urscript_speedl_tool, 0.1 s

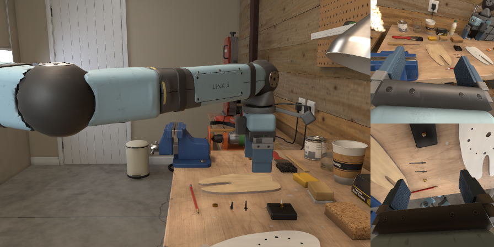R 155 207 660, 0 100 0, -5 0 -100, 94. L -135 139 985, 98 0 -20, -20 0 -98, 94. Camera 341, 0 19 98, 100 1 0

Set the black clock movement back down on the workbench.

halt
